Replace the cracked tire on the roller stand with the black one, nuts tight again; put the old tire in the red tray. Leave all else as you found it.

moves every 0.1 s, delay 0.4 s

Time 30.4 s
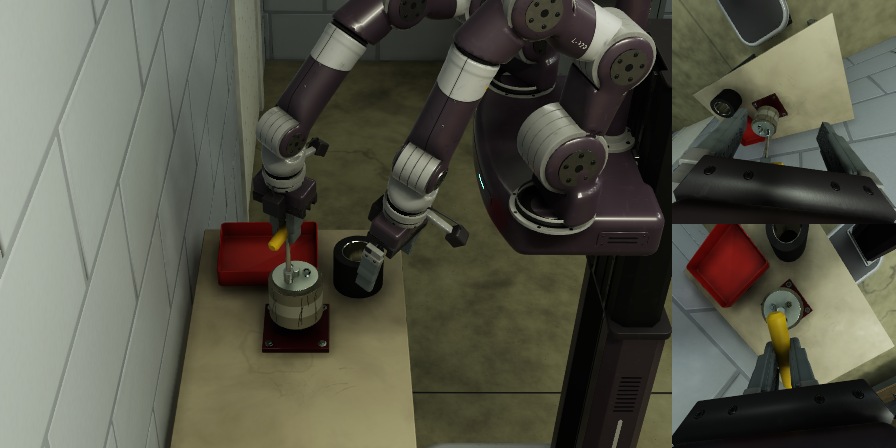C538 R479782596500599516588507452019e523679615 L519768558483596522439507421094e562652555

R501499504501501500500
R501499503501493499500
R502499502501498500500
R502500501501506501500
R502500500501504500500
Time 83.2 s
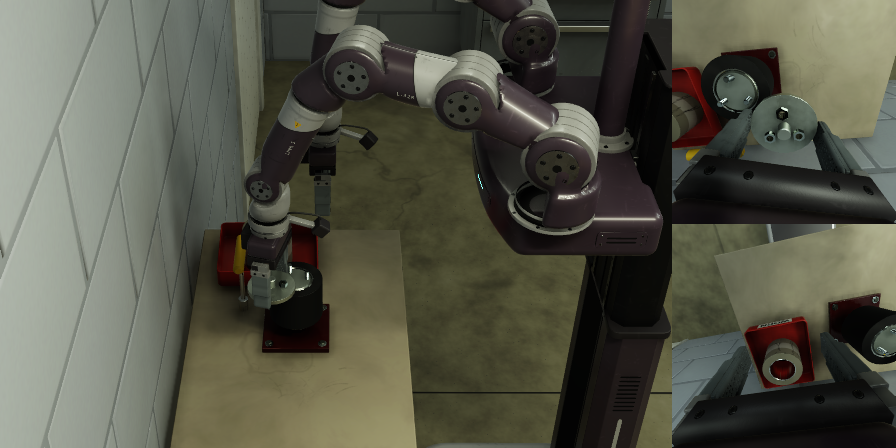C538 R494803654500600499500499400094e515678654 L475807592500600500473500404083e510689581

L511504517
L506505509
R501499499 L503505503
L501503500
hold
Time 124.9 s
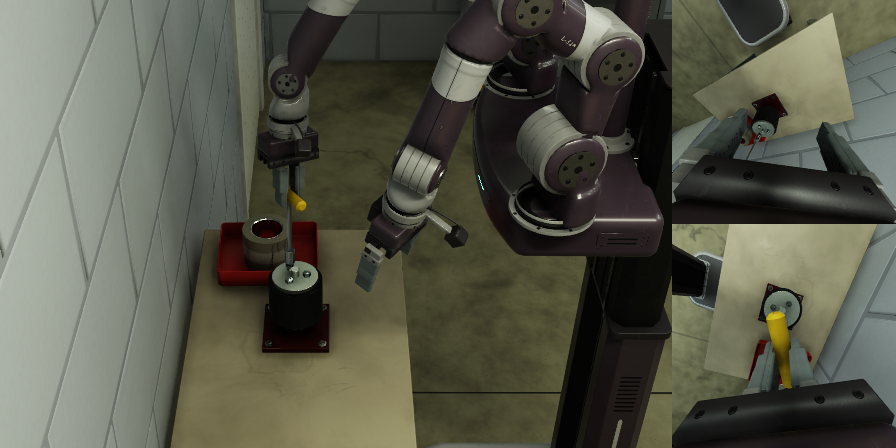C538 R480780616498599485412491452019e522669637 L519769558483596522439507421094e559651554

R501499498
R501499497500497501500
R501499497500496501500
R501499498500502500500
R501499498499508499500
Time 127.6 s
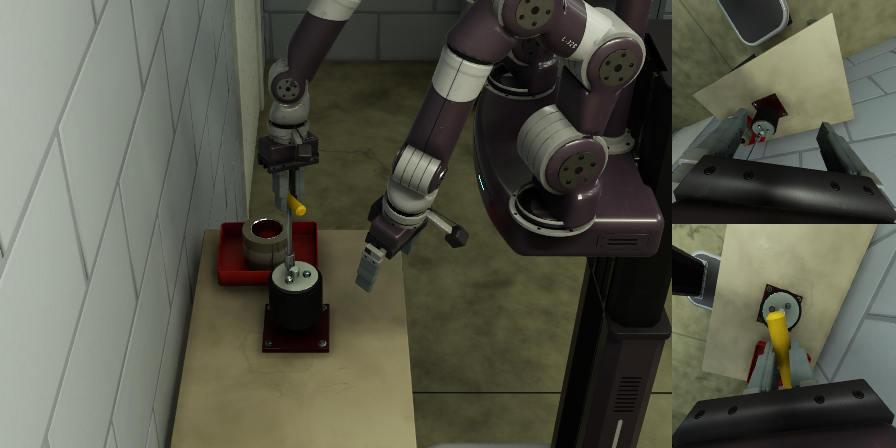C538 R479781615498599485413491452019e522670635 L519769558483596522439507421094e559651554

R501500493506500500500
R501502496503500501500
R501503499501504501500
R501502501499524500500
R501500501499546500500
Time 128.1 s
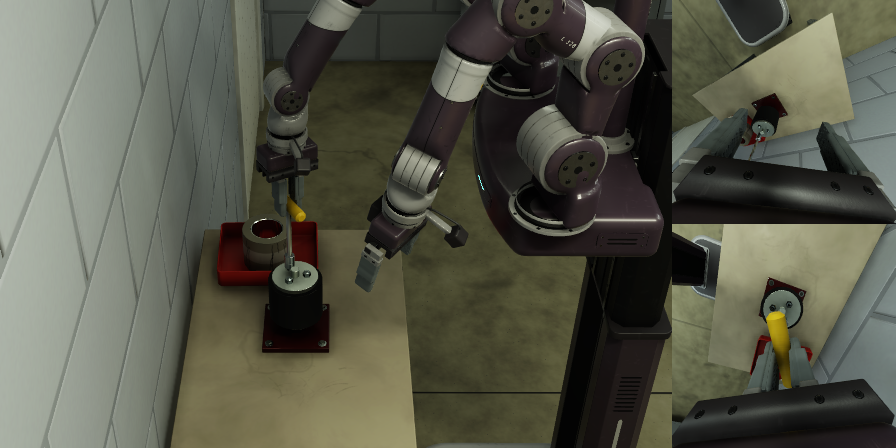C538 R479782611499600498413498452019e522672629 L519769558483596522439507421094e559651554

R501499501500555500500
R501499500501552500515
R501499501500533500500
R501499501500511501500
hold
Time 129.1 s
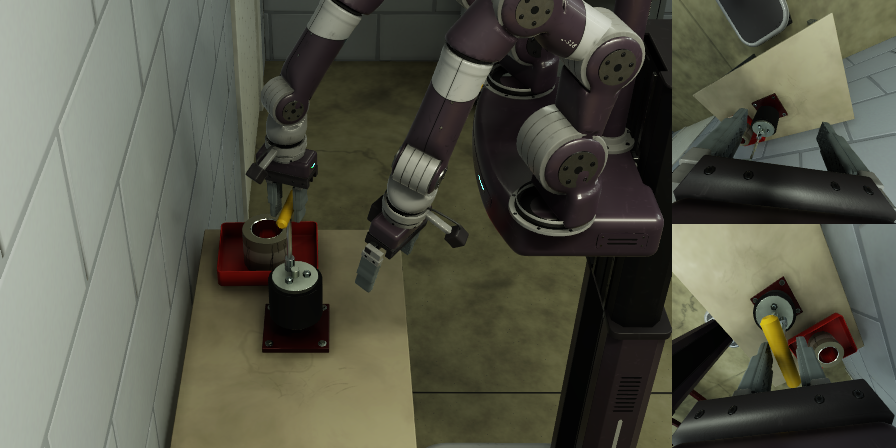C538 R479783611499600502407499536034e522673628 L519769558483596522439507421094e559651554

R482499517
R482505516
R490515510
R500521505500498500500
R515514512500492500500
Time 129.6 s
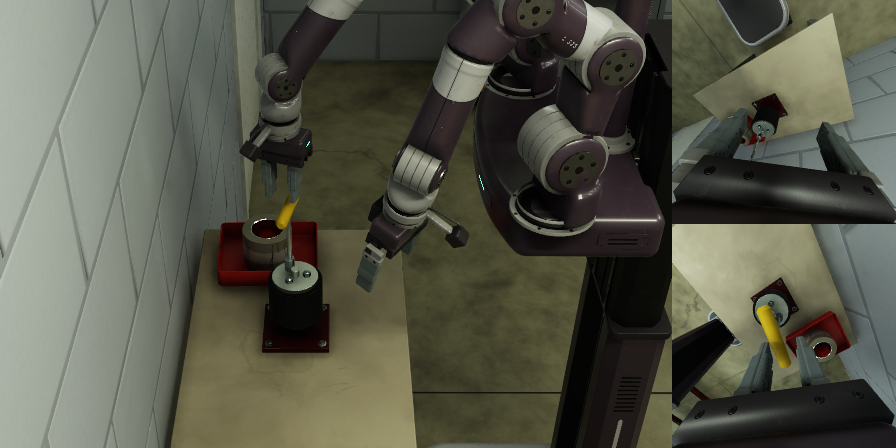C538 R475774615500600500407500536007e522669633 L519769558483596522439507421094e559651554

R530504517500483501500
R548499500500474501500
R558499474500468500500
R531499447500465499500
R490499434500464499500
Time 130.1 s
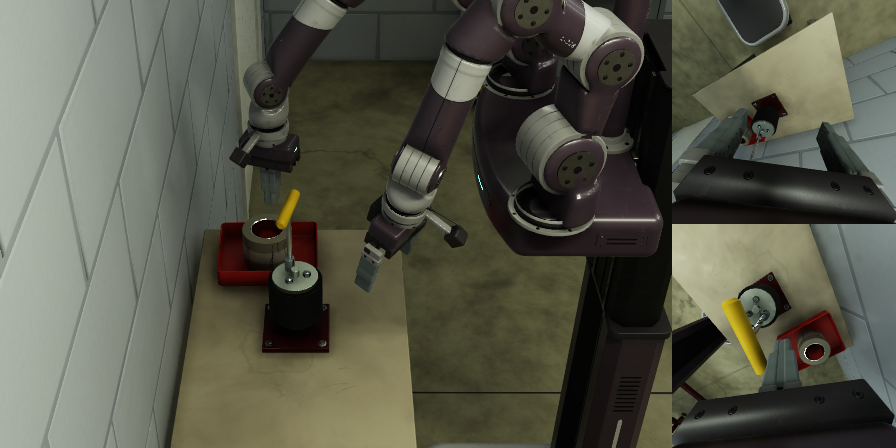C538 R475781621500600500404500528000e521671635 L519769558483596522439507421094e559651554

R452500456500464499500
R432500493499464499500
R445499537499464500500
R477499568499464501500
R524498564499464501500
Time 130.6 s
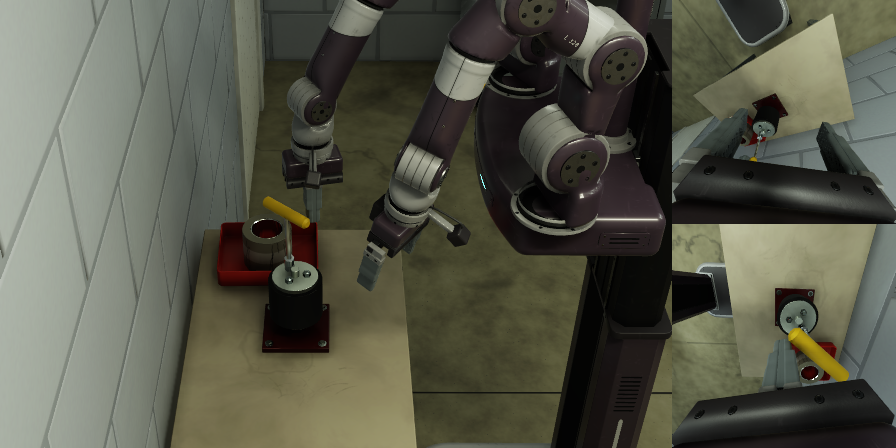C538 R482781599500600501409501460000e524674622 L520769558483596522439507421094e559651554

R561498538500464501500
R566498490500464501500
R551498450501464500500
R507500435501464499500
R464500441500464498500
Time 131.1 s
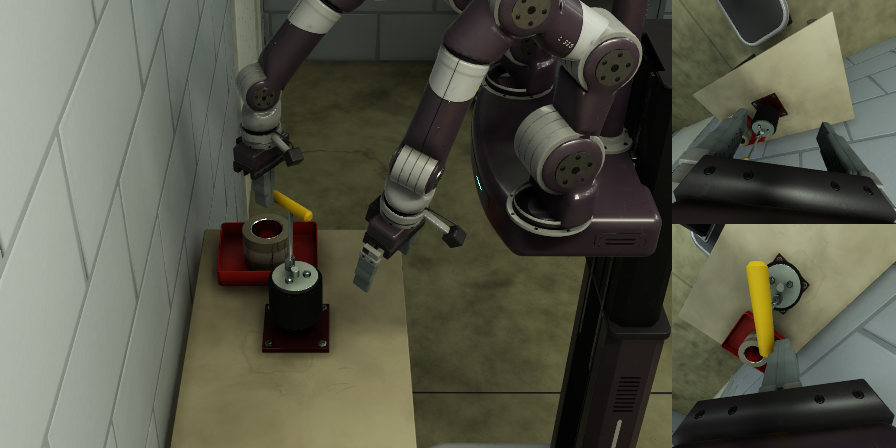C538 R480782623499600500455499411000e522669636 L519769559483596522439507421094e559651554

R438500477500464499500
R434500521499464500500
R465499556498464500500
R507499570499464501500
R547498548500464502500
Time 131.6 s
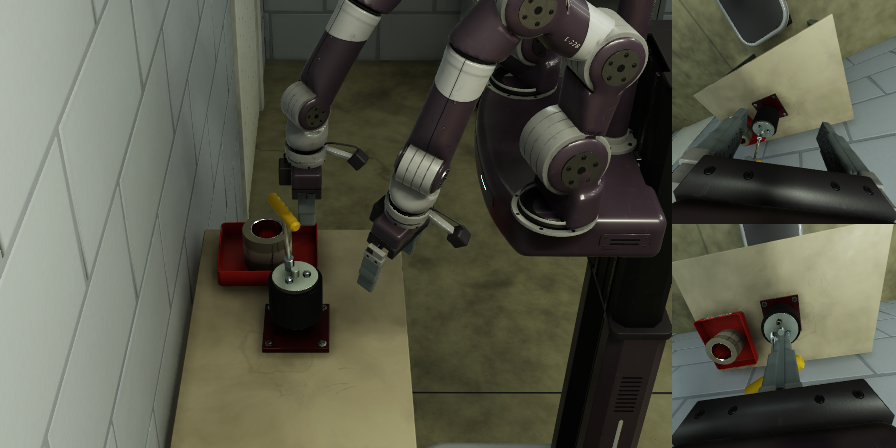C538 R481781598500600501516501401000e522676623 L520769558483596522439507421094e559651554

R570498510500464501500
R558498466501464500500
R527499436501464499500
R481500437501464499500
R445501458500464499500
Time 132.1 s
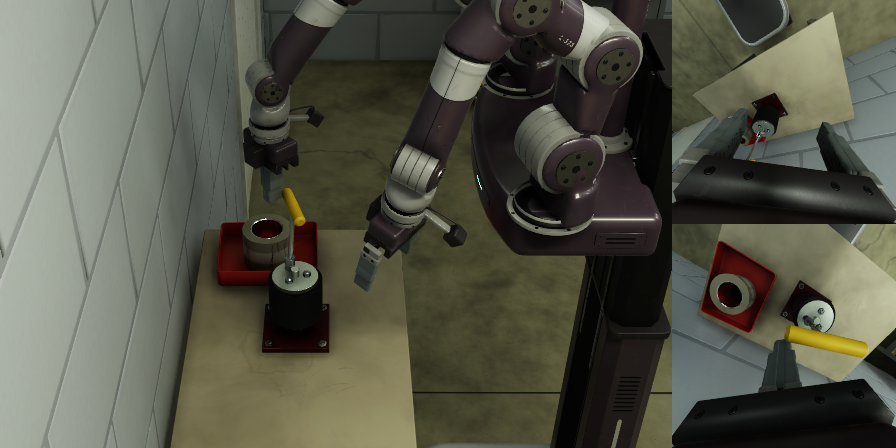C538 R485781622499600499579500439000e525667635 L519768559483596522439507421094e559651554

R435500503499464499500
R448500546498464500500
R489499566498464501500
R533498563499464502500
R563497526500464502500
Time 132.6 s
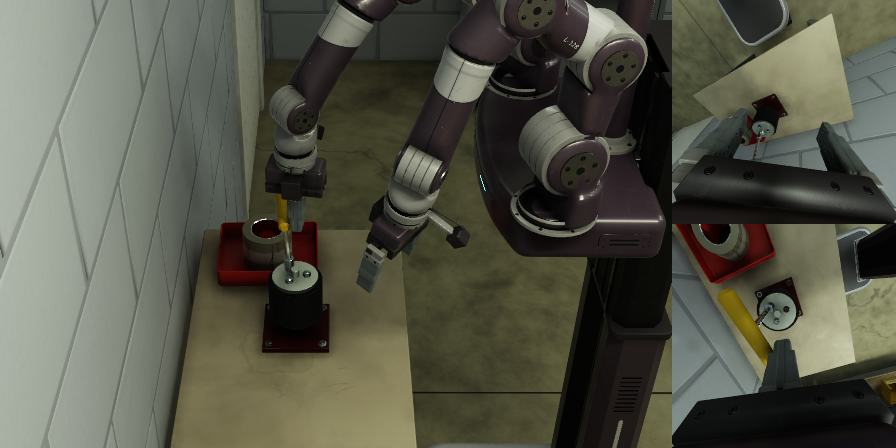C538 R476781599501600501600499496000e520679624 L519769558483596522439507421094e559651554

R570498483501464501500
R541499447502464500500
R500500430501464499500
R460501449500464498500
R435500480499465499500
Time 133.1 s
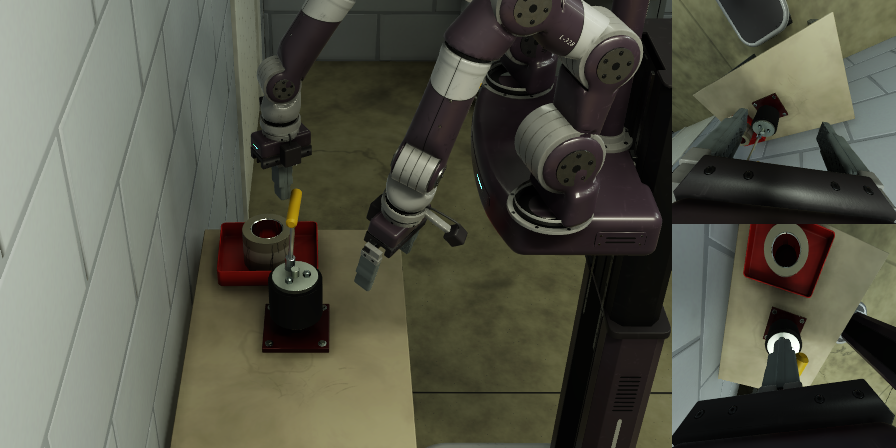C538 R485781621499600499580501560000e527666633 L519768559483596522439507421094e559651554

R447500513499471500500
R475499532499479501500
R493498525499488501500
R501498509
hold
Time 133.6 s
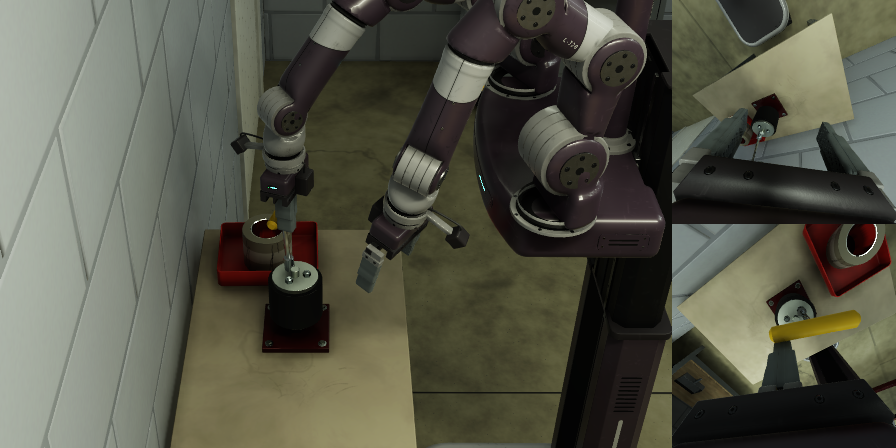C538 R472781600501600501525499597000e519680624 L519769558483596522439507421094e559651554

hold
hold
hold
hold
hold
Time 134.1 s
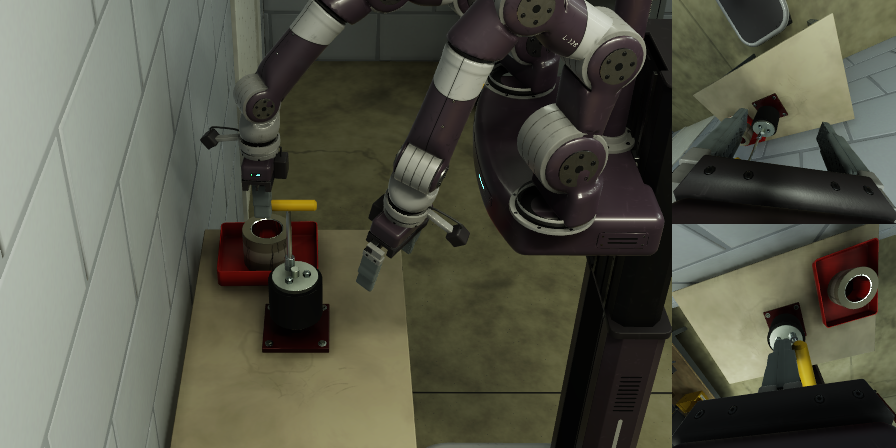C538 R468781608500600500511500599000e518679628 L519769558483596522439507421094e559651554

hold
hold
R503486495500497500500
R508475492500495500540
R524481504500494500540
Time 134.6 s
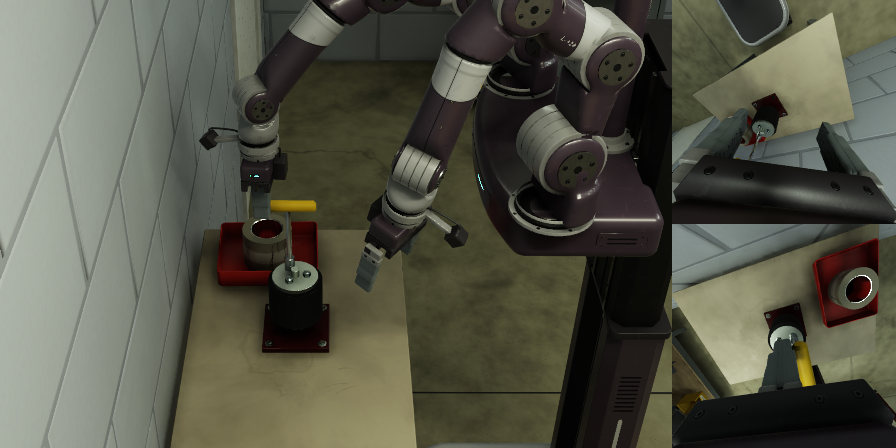C538 R468781608500600500511500599000e518679628 L519769558483596522439507421094e559651554

R536493518500494500540
R527499516500496500515
R510500507
R501500502500500499500
R500501501
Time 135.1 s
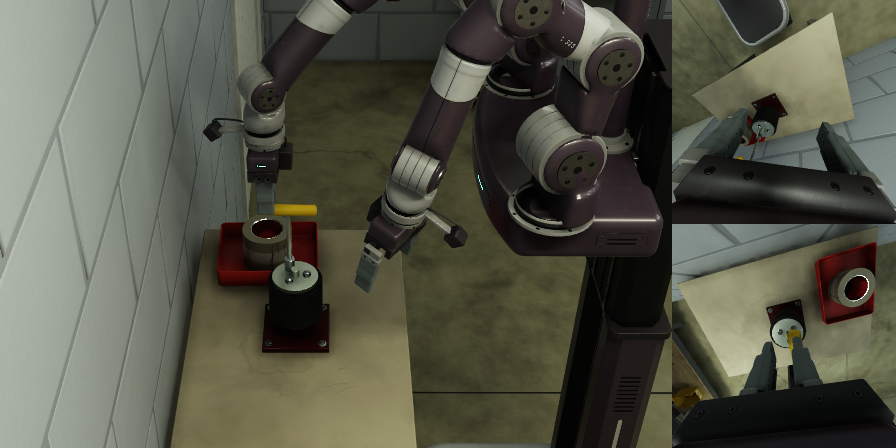C538 R475775608500600500503500600049e524669629 L519769558483596522439507421094e559651554

R501511500
R502520500
R502519501
R501512501500500500460
R501506501500500500460
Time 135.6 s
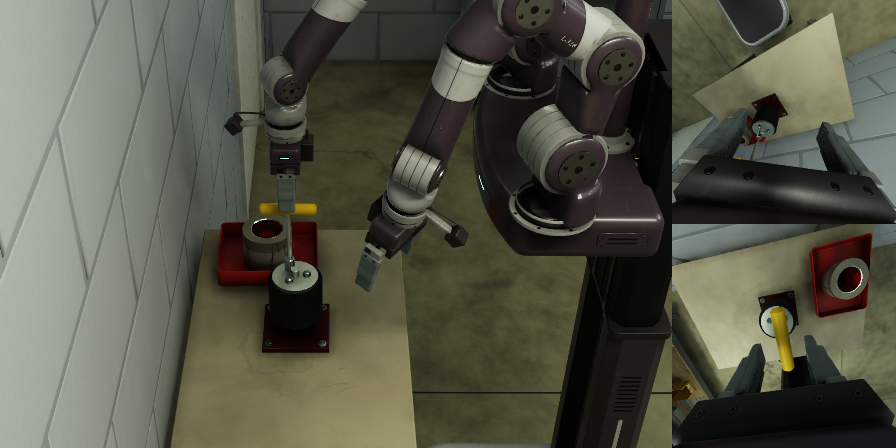C538 R479777611500600500501500600054e524669630 L519769558483596522439507421094e559651554

R501501501500500501460
R501500501500500501478
R501500501500504500500
R500500501500521500500
R501500501500539500500
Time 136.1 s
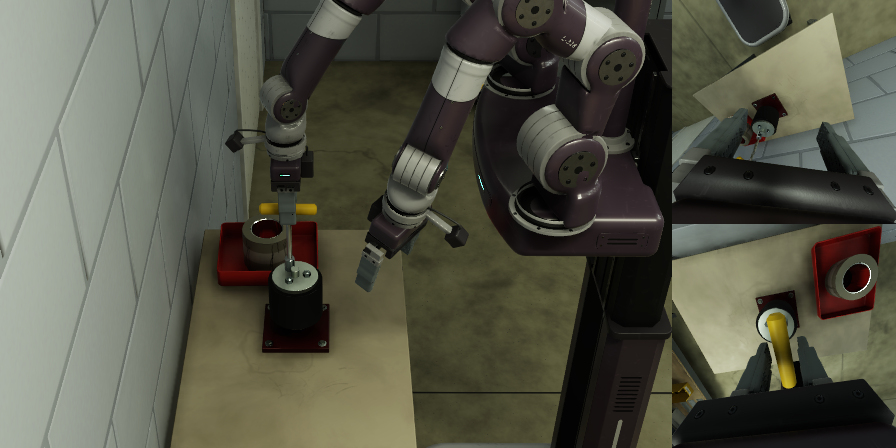C538 R479783611500600500501500600019e522673629 L519769558483596522439507421094e559651554

R501500501500547500500
R501500501500549500500
R501500501500550501500
R501500501500548501500
R501500501500549500500
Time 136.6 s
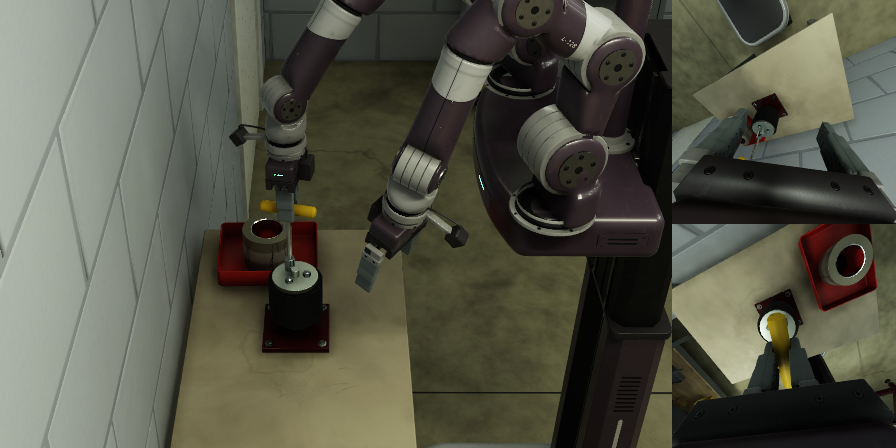C538 R479783611500600500540500592019e522674629 L519769558483596522439507421094e559651554

R500500501500549500500
R500500501501549500500
R501500501501548500500
R501500501500538500500
R501500501500527500500
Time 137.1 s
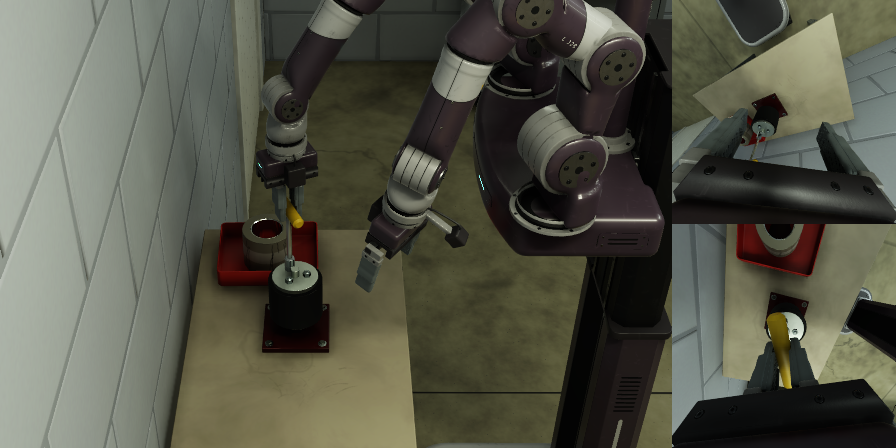C538 R479783611500600499597500523019e522673629 L519769558483596522439507421094e559651554

R501500501500516500500
hold
hold
R501500501500497500500
R501500501500491500500
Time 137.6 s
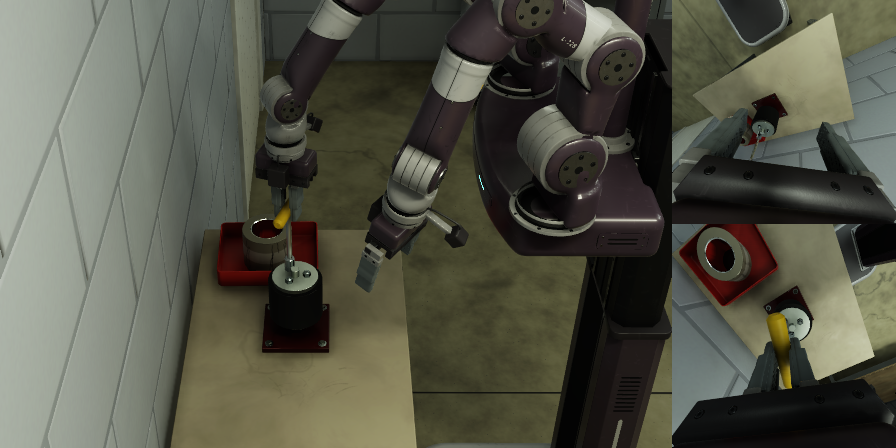C538 R479783610500600500591500460019e522674629 L519769558483596522439507421094e559651554

R501500501500492500500
R501499501500496500500
R501495501
R501490501
R502485501
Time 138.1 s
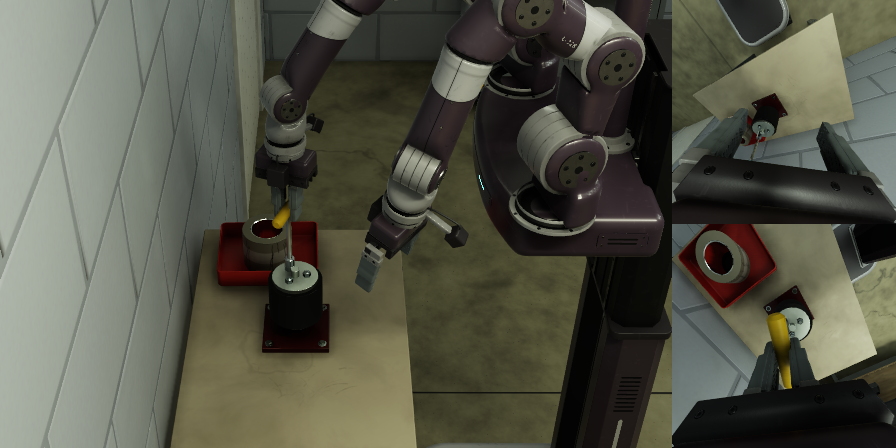C538 R479783611500600500594500466019e522674629 L519769558483596522439507421094e559651554

R502482501500502501500 L501499502500498499500
R505483500500517501500 L496500509502490496500
R507486500500533500500 L489501518504480492500
R508488499500539499500 L482502527506467487500
R508489501499540499500 L476503536509457482500
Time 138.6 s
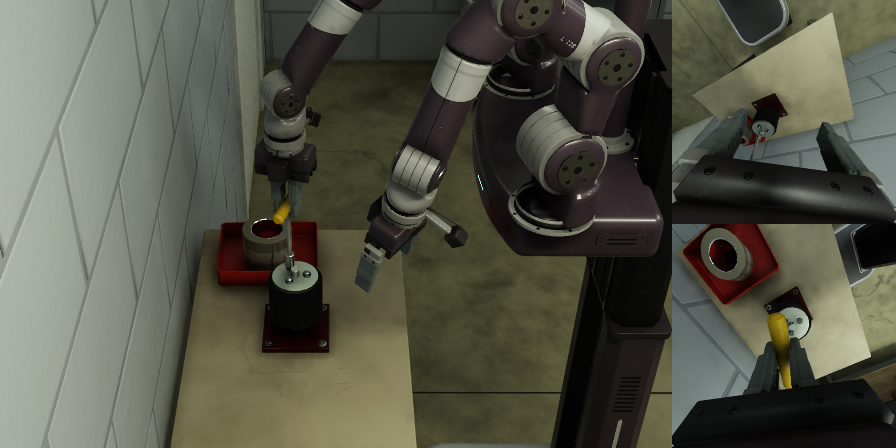C538 R479779611500600500594500467019e524670630 L519769558483596522439507421094e559650554

R507492509491538497500 L475503540511455480500
R507494516483536496500 L475502541513454478500
R509496520480535496500 L476501541514455476500
R512499521479534496500 L477501541514458475460
R515503521477531497500 L477500538514460474460
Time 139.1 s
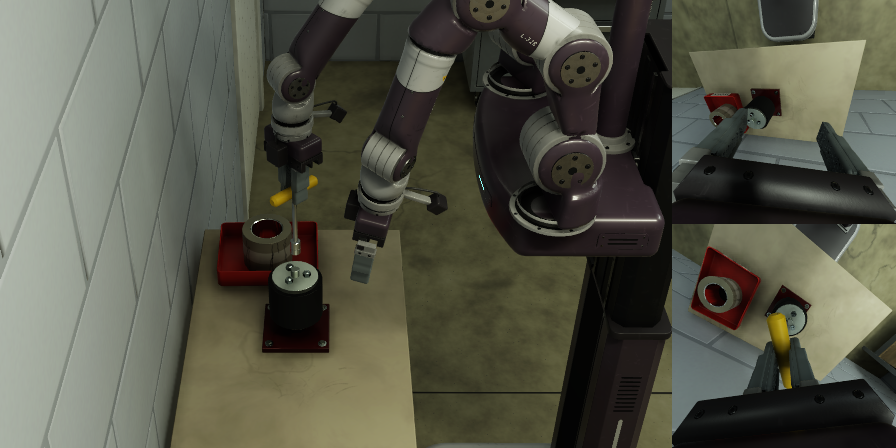C538 R483772610500600498557498418019e528664633 L510770571494597525494525403094e540651559

R515506522475526498500 L478500535514464474469
R514510522473517500500 L481500533514468475500
R513513521474510502500 L483501531514471476500
R510512516479506503500 L488507529510479482500
R507509510486504503500 L494513527506488490500
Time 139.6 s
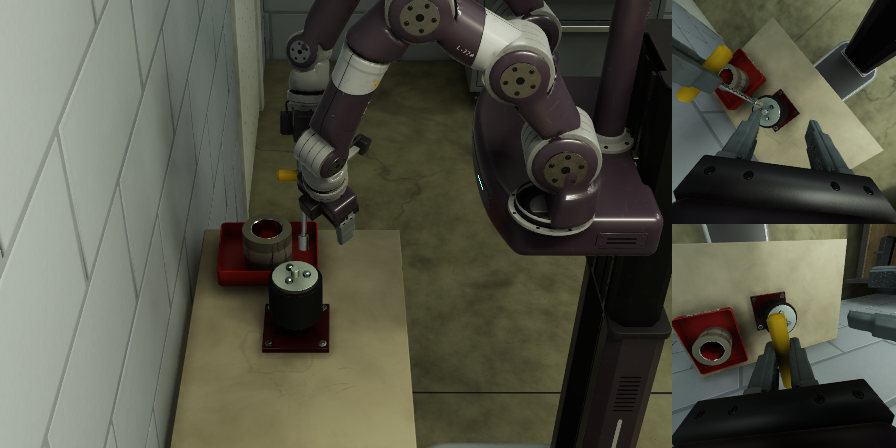C538 R489773621494591459497459409019e531663651 L497771593510587548576524440045e524662563

L500515521504494496500
R503500501 L502512513
R502499499500500500500 L503506506
L502501501
R501499499 L501499500500500500500
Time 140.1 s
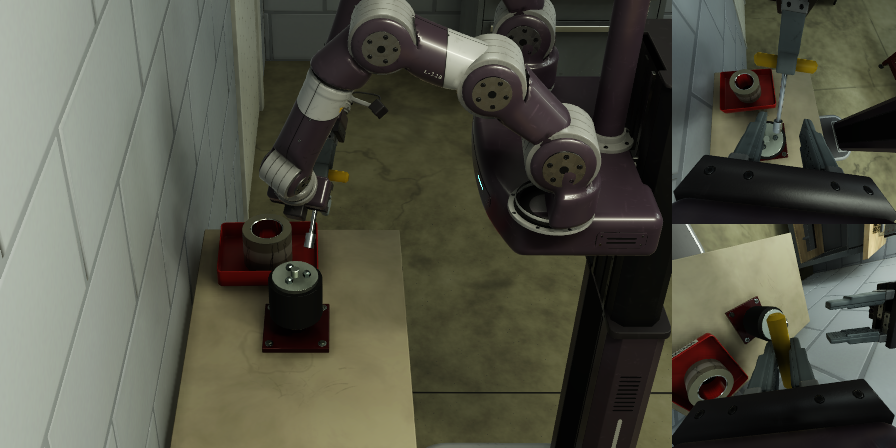C538 R494779630482569430486428432019e529674666 L490776609515574566597501477046e515673567

hold
hold
hold
L501499499
R502499499 L501499498
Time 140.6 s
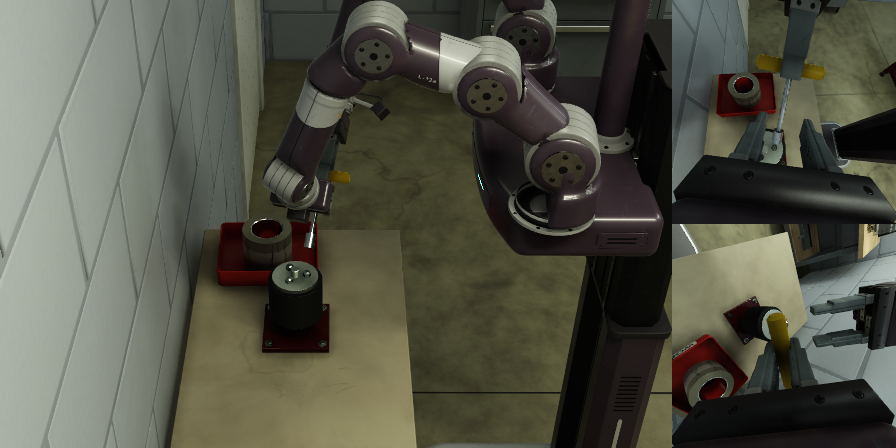C538 R494779630482569430486428432019e529674666 L491779612514573567597501478046e514675568

R502499498
hold
hold
hold
L503504503
L504509507
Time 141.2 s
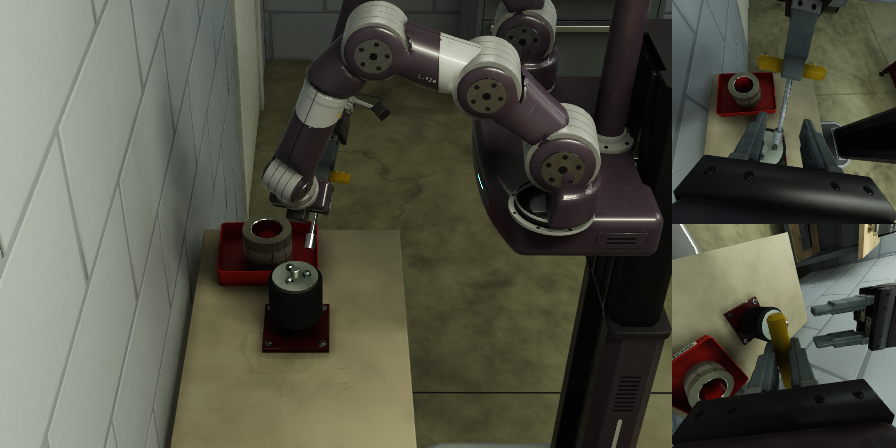C538 R494779630482569430486428432019e529674666 L490779611514573567597502478046e514675568

L504514512501500501500
L504518515501499501500
L504517515
L504513513
L503509509
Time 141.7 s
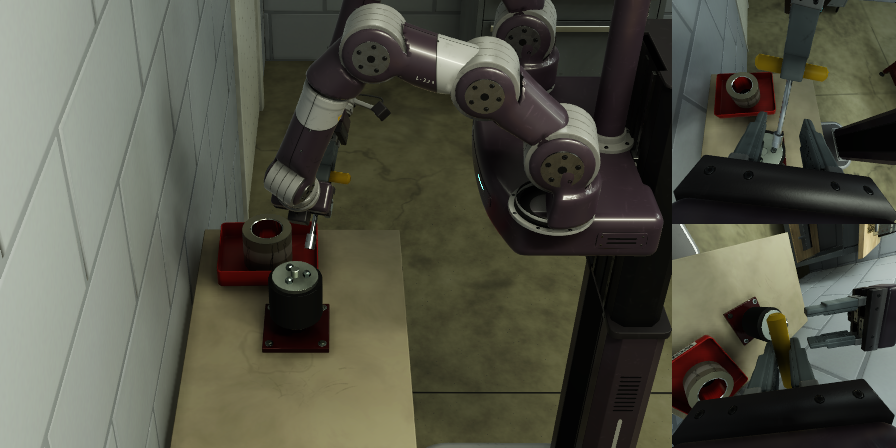C538 R494779630482569430486428432019e529674666 L491783614514573567597502478046e513678570

L502506506500500501460
L501503502500500501460
L502500500500500500472
hold
hold
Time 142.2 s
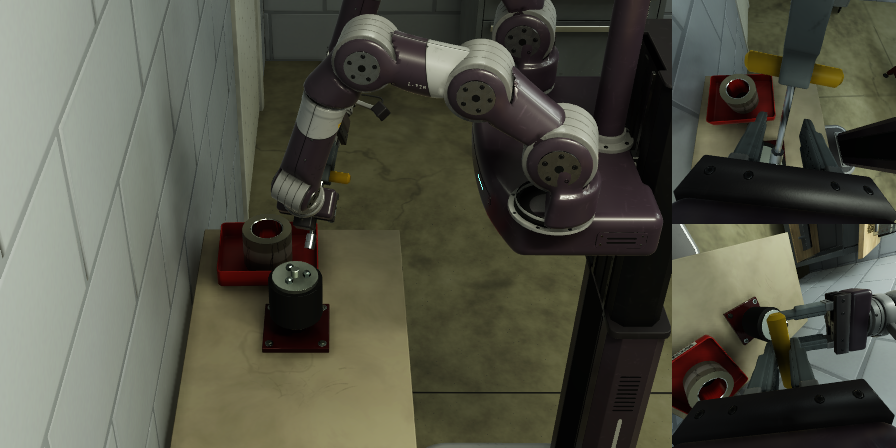C538 R494779630482569430486428432019e529674666 L492790621513573568598503478028e512684575

hold
hold
R501499500499500500500
hold
hold
R501498499500500500526 L501499499
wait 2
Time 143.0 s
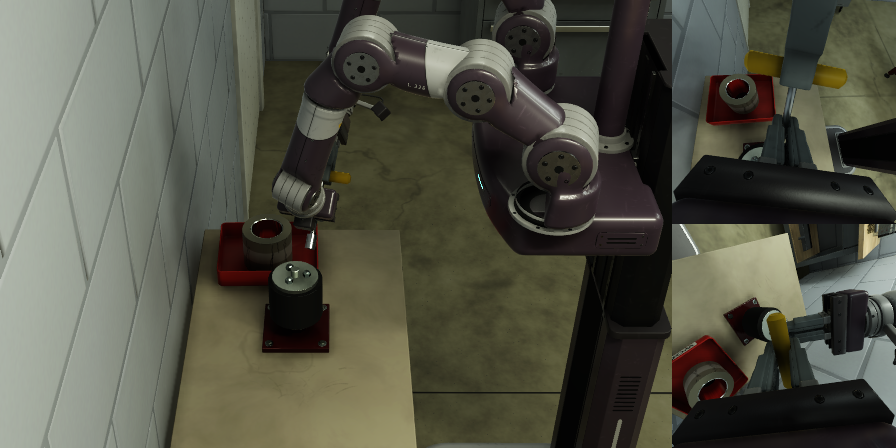C538 R494779630483569429486427433019e529674666 L493790621513573567598502479008e512684576

hold
R501499501
R503494506
R505487512500500500540 L501499498499500501500
R507481519501500500540 L500503489493503503500
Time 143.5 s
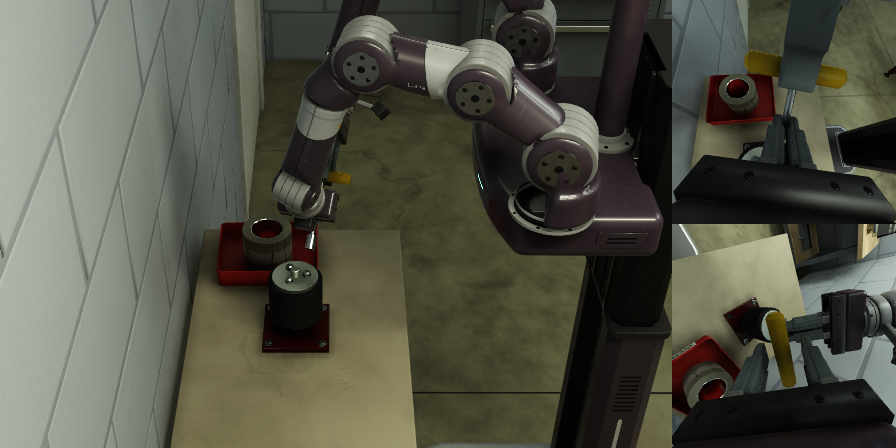C538 R494779630483569429486427433045e529674666 L493790621513573567598502478008e512684575

R508479525504499500540 L499507479486506505500
R509484526516495498516 L497511466477509508500
R510490526528492495500 L495515455470512510500
R509492524532492495500 L494514452469512510500
R507493524531493496500 L493512454471512511500
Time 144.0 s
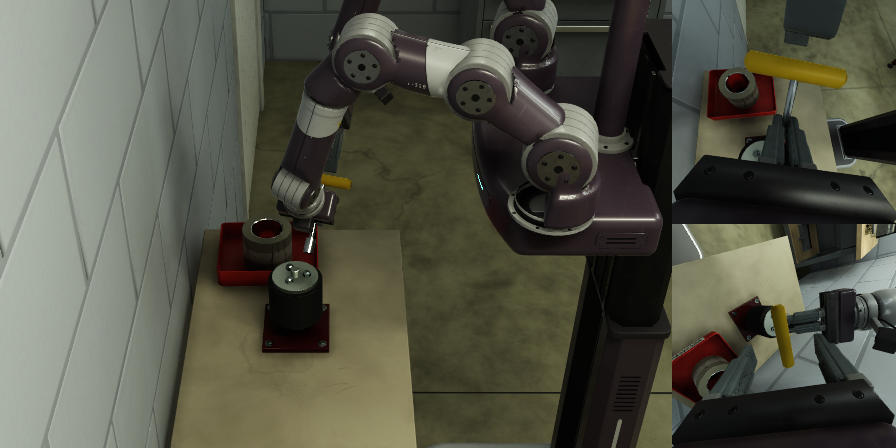C538 R497772638483570431486429431086e534667670 L492792616513580559596504473008e512682576

R507493523529493496500 L492511455477515510500
R506492523527493497500 L492511452483519508500
R504493518522495498500 L492515449490523505500
R503495512516496498500 L493522448496525503500
R502497506510498499500 L494528450499525501500
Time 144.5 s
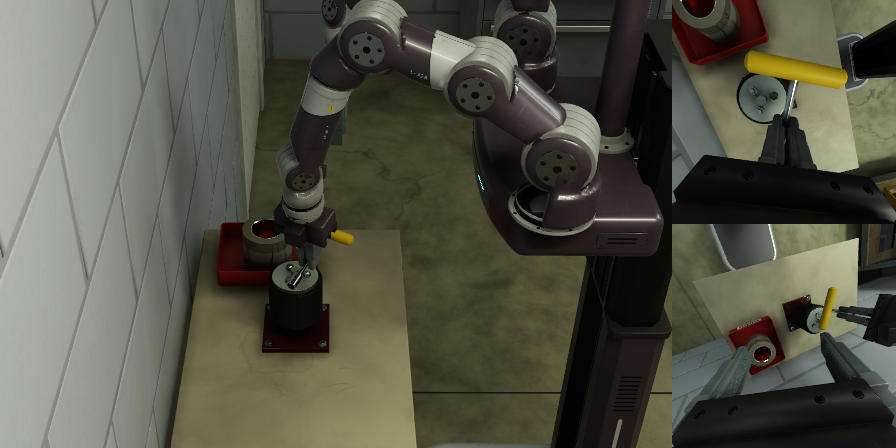C538 R501767653497598480495480402094e541653661 L488801589503600506584501445008e514679579

R502498502 L495532453499524500500
L496535456499524500500
L496536459499524501500
L497541467499518501500
L498548479500509501500
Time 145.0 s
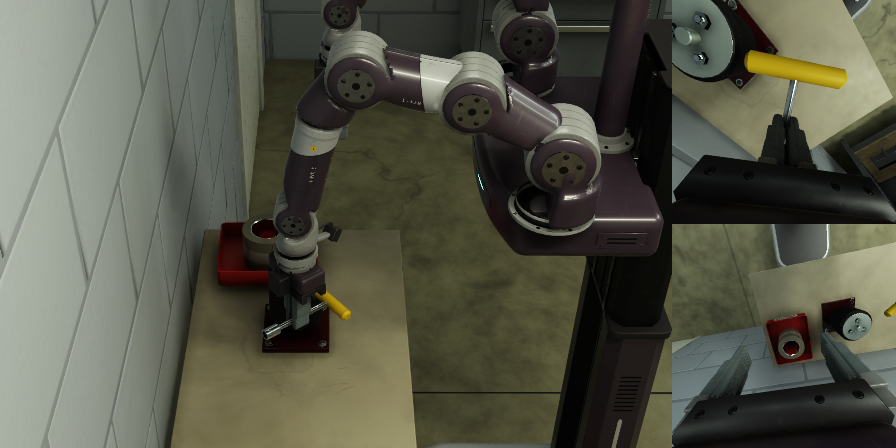C538 R502765658500600500499500400094e542650656 L484813565501600500554500416008e507690564

L500546490500504500500
L501537496
L501526500
L502518501
L501511500
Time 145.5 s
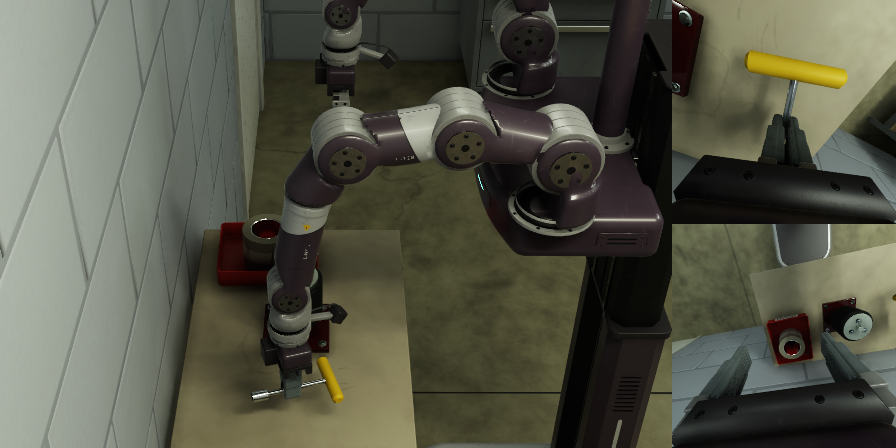C538 R502765658500600500499500400094e542650656 L482837551500600500529500404008e503713553

L501507500
L501504500
hold
hold
hold
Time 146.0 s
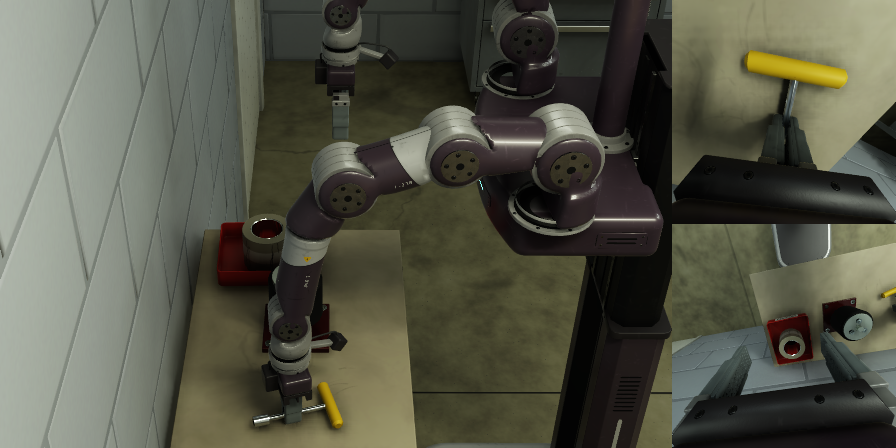C538 R502765658500600500499500400094e542650656 L482847551500600500529500404008e504723552

hold
R500499500
hold
hold
L501501500500500501537
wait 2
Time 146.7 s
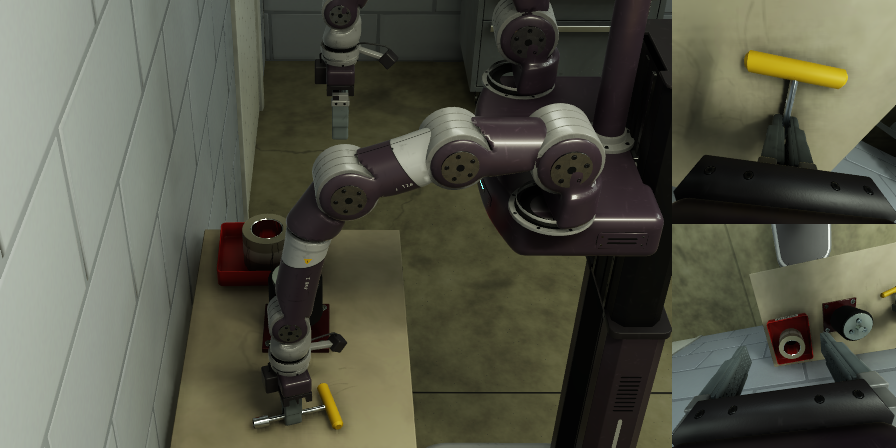C538 R502765658500600500499500400094e542650656 L482848551501600500529500404008e504723552

R501500500
hold
L502494499
L502483499500500500540
L502469499500500500540
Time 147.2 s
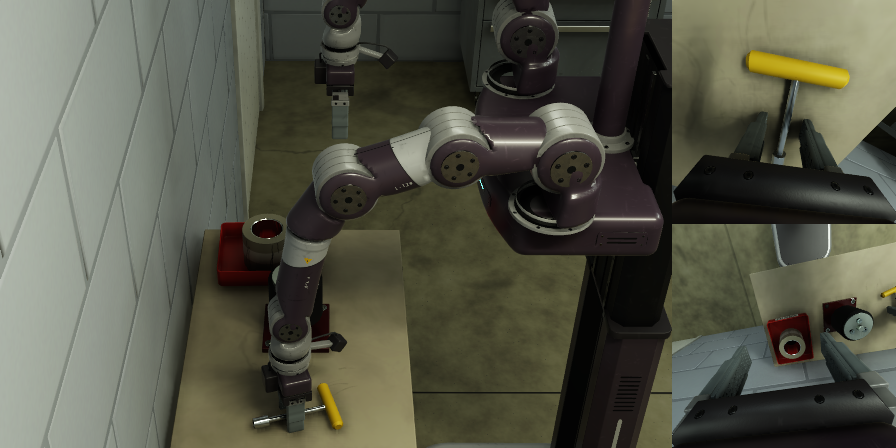C538 R502765658500600500499500400094e542650656 L482847551500600500529500404045e504723553

L504457499500500500532
L508451496
L514451493
L518452490
L519453489
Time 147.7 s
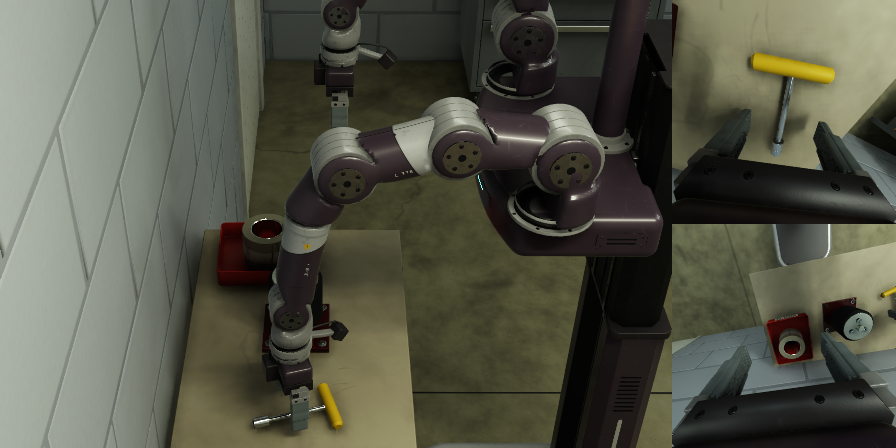C538 R502765658500600500499500400094e542650656 L483832550499600500529500404094e504710552

R501499500 L517458490
L515463491
L513471493
L509480496
L505488498
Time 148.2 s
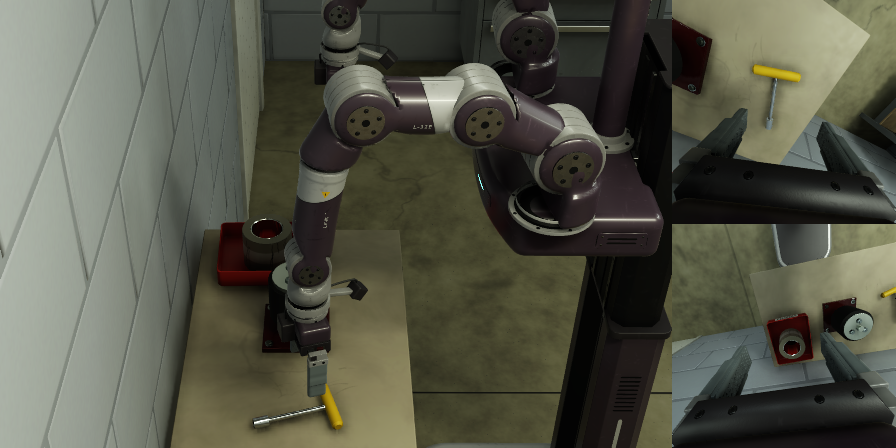C538 R502765658500600500499500400094e542650656 L491810545499600500529500404094e510685548

Re500500500 L503495499e498495499
hold
hold
hold
hold
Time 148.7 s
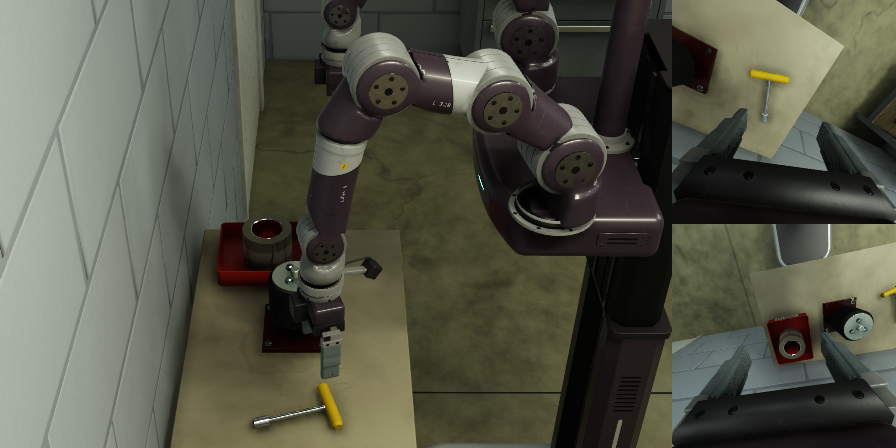C538 R502765658500600500499500400094e542650656 L495800543500600500529500404094e515675547

hold
L501499501
hold
L501499501
hold
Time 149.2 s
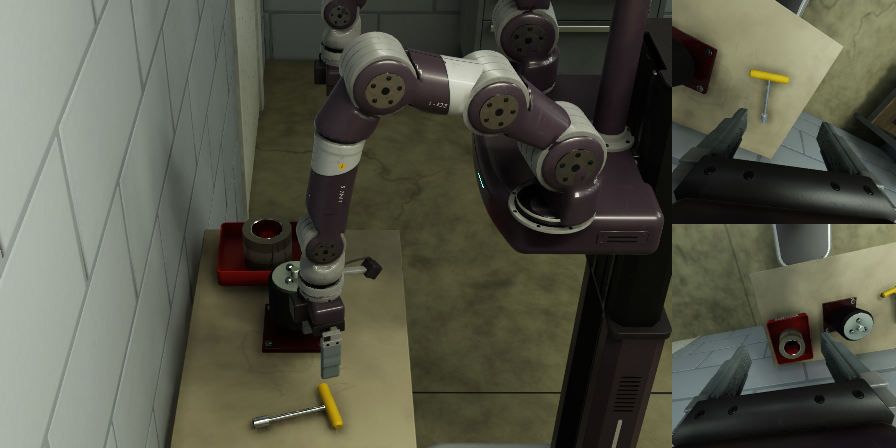C538 R502765658500600500499500400094e542650656 L495800543500600500529500404094e514675547

hold
hold
hold
hold
hold
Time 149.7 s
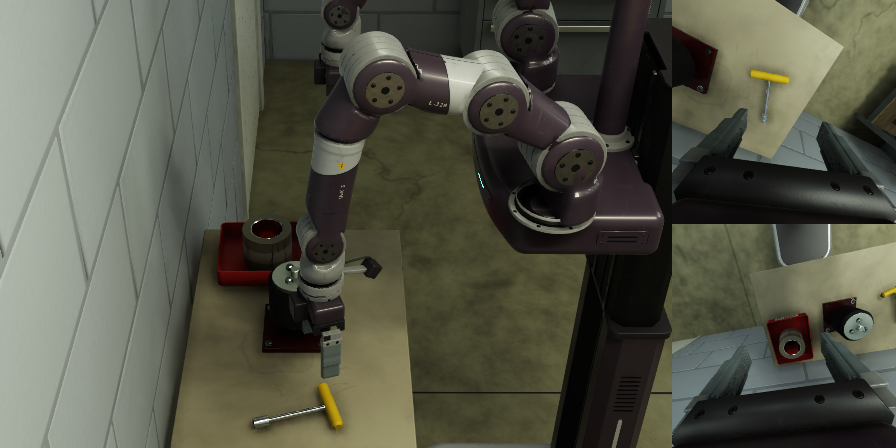C538 R502765658500600500499500400094e542650656 L495800543500600500529500404094e514675547

done
